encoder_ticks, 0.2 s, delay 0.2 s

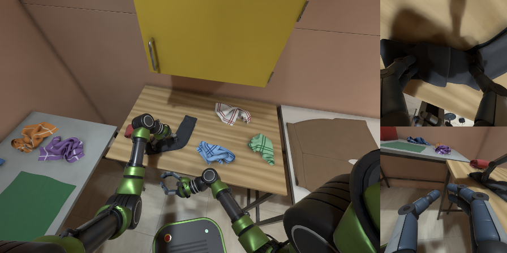R joints -18 -17 95 72 -80 -13, 366 79 800, 48 85 -21, 87 -42 26, 14, tips 0 -16 145, 12 15 147, -12 15 147. L joints -11 16 85 37 -85 113, 570 58 798, 0 0 -100, 17 -99 0, 101, tips 0 59 145, 12 -60 146, -12 -59 146. Torso joints 600. Base. Head -9 54. Camera 104 -12 1595, 57 -9 -81, -15 -99 0
1839,1854,3132,2873,1137,1900,14,0,-16,145,12,15,147,-12,15,147,1922,2234,3012,2469,1077,3334,101,0,59,145,12,-60,146,-12,-59,146,600,0,0,2048,1949,2668

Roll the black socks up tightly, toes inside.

1839,1855,3132,2872,1137,1901,14,0,-17,146,12,15,147,-12,15,147,1934,2228,3012,2475,1074,3323,103,0,60,145,12,-60,147,-12,-60,146,599,0,0,2048,1949,2667
